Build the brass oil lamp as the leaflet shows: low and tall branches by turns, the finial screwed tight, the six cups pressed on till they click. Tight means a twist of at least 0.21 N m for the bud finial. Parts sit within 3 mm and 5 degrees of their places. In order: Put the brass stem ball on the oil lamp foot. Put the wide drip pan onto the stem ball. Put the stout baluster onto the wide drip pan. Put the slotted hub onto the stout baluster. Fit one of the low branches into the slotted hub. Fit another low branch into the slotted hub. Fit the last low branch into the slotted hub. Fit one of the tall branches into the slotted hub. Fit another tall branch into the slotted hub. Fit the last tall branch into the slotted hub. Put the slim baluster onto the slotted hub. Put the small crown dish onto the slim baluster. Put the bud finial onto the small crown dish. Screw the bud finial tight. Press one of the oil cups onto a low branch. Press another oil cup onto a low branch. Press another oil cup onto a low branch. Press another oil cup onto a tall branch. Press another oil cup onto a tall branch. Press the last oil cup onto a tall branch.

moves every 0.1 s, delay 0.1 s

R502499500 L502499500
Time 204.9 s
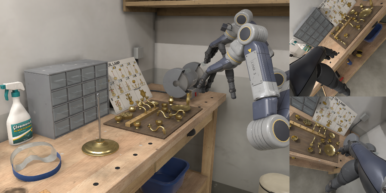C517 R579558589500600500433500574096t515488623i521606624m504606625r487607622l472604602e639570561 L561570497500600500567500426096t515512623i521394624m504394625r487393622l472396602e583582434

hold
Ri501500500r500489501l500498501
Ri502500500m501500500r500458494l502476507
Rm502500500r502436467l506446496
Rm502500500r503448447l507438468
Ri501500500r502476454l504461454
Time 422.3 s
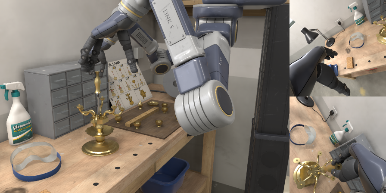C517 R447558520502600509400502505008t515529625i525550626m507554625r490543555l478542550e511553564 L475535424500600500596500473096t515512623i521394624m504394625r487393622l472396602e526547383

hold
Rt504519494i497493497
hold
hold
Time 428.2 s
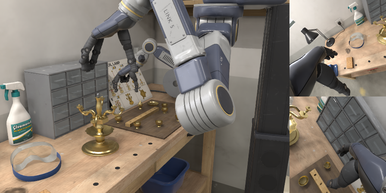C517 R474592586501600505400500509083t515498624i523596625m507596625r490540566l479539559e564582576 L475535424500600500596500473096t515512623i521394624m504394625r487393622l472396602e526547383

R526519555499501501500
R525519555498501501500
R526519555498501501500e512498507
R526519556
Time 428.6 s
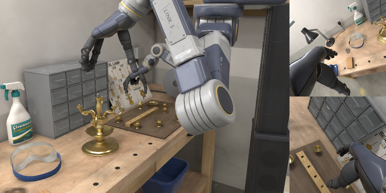C517 R484600611499600502400499510083t515498624i523596625m507596625r490540566l479539559e571583575 L475535424500600500596500473096t515512623i521394624m504394625r487393622l472396602e526547383

R525520556499500501500
R524521555499500501500
R524521554
R524522554
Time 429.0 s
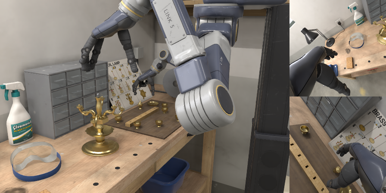C517 R495610635498600500400498510083t515498624i523596625m507596625r490540566l479539559e573580582 L475534424500600500596500473096t515512623i521394624m504394625r487393622l472396602e526547383

R524522554
R523521551
R519518542
R514515532
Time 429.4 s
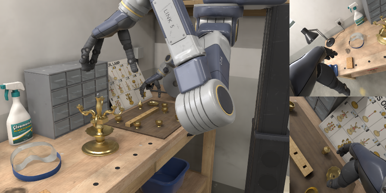C517 R504619657498600500400498510083t515498624i523596625m507596625r490540566l479539559e571573593 L475534424500600500596500473096t515512623i521394624m504394625r487393622l472396602e526547383

R509511519
R505507508e501495506
R502504501
hold
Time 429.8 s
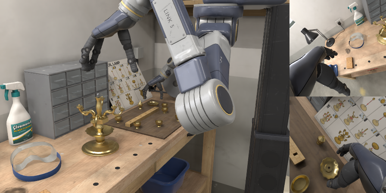C517 R506623663499600500400498510083t515498624i523596625m507596625r490540566l479539559e571570597 L475534424500600500596500473096t515512623i521394624m504394625r487393622l472396602e526547383

hold
hold
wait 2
R500499499
R500499498
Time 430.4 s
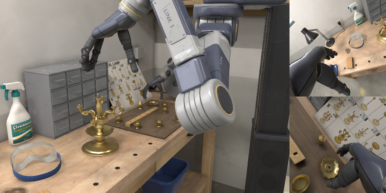C517 R506623663498600501401498510083t515498624i523596625m507596625r490540566l479539559e571570597 L475534424500600500596500473096t515512623i521394624m504394625r487393622l472396602e526547383

hold
hold
hold
R500506499
R500512499500501500500
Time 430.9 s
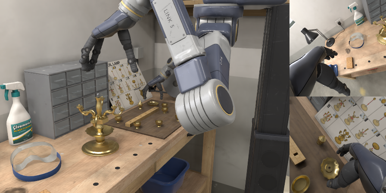C517 R505623663498600501401498510083t515498624i523596625m507596625r490540566l479539559e571570597 L475534424500600500596500473096t515512623i521394624m504394625r487393622l472396602e526547383

R500515499
R500515499
R500513499
R501510500
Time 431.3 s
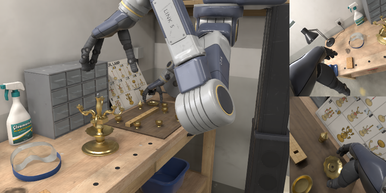C517 R505630662499600500401499511083t515498624i523596625m507596625r490540566l479539559e569570596 L475534424500600500596500473096t515512623i521394624m504394625r487393622l472396602e526547383

hold
hold
R501499499
hold
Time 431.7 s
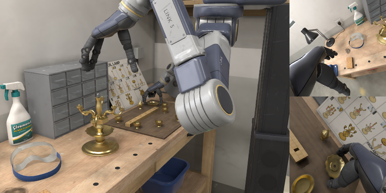C517 R505632662499600501401498511083t515498624i523596625m507596625r490540566l479539559e569570596 L475534424500600500596500473096t515512623i521394624m504394625r487393622l472396602e526547383

Rt500506500i500496500m500496500
Ri500495500m500495500
Rt500506500i500495500
Rt500506500i500495500m500495500
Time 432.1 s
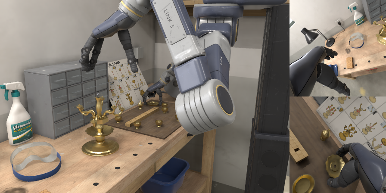C517 R505632662499600501401499511073t515503624i523591625m507591625r490540566l479539559e569570596 L475534424500600500596500473096t515512623i521394624m504394625r487393622l472396602e526547383

Rt500506500i500495500m500495500
Rt500506500i500495500m500495500
Rt500501500i500495500m500495500
Rt500503500i500499500m500499499
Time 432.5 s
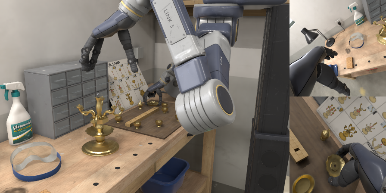C517 R505632662499600501401499511065t515507624i523587625m507587626r490540566l479539559e569570596 L475534424500600500596500473096t515512623i521394624m504394625r487393622l472396602e526547383

Rt500507500i500497500m500498499r500500498l500500499
Rt500513500i500496500m500497499r500500497l501500497
hold
Rt501511500i500493500m500495500r500500497
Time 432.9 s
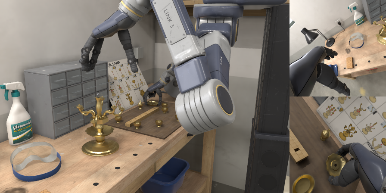C517 R505632662499600500401499511058t515512624i524586625m507584625r491540564l479539557e569570596 L475534424500600500596500473096t515512623i521394624m504394625r487393622l472396602e526547383

Ri499491500m500495500r500500497l500500497
Rt501509499
Rr499500497
Rt501510499r499500497l500501498
hold
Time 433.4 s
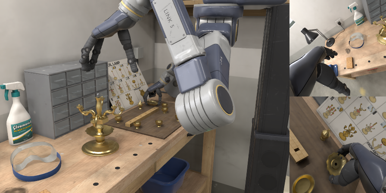C517 R505632662499600501401499511056t515512624i523584625m506582625r490540560l479539554e569570596 L475534424500600500596500473096t515512623i521394624m504394625r487393622l472396602e526547383

Rm500498500r500501497l500501498
hold
hold
R501492499r500501499l500501499
R500484498
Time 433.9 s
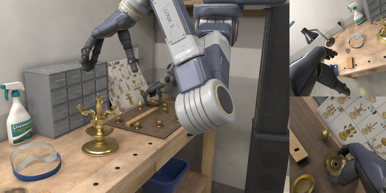C517 R505631662499600500401499511056t515512624i523584625m506582625r490541557l478540552e569571596 L475534424500600500596500473096t515512623i521394624m504394625r487393622l472396602e526547383

R496476489
R490470477r500501499l500501500
R484470463500499500500
R481472452
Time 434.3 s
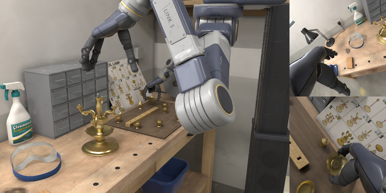C517 R502621656498600501401498511056t515512624i523584625m506581625r490542556l478541551e572575590 L475534424500600500596500473096t515512623i521394624m504394625r487393622l472396602e526547383

R478474447499499500500e503514477
R477474447e501511481
R478475447499499500500e498509482
R478476446499498500500e496508483
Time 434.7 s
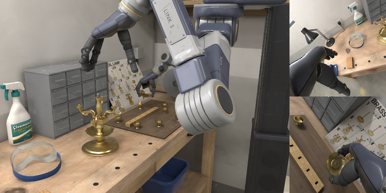C517 R493609632499600501400499510056t515512624i523584625m506581625r490542556l478542551e572581580 L475535424500600500596500473096t515512623i521394624m504394625r487393622l472396602e526547383

R478476446e495506487
R477476446500499500500e494504491
R477477446
R478478446499499500500
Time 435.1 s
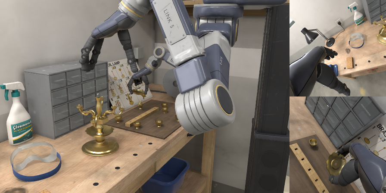C517 R483599608498600501400498508056t515512624i523584625m506581625r490542556l478542551e570583576 L475534424500600500596500473096t515512623i521394624m504394625r487393622l472396602e526547383

R478477446
R478477446500499500500
R478478446500498500500
R478478446e474491512
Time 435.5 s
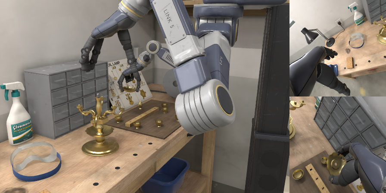C517 R473589584499600501400499507056t515512624i523584625m506581625r490542556l478542551e562581577 L475535424500600500596500473096t515512623i521394624m504394625r487393622l472396602e526547383

R478478446e469488512
R479478446e464486508
R479479446e459484504
R478479446
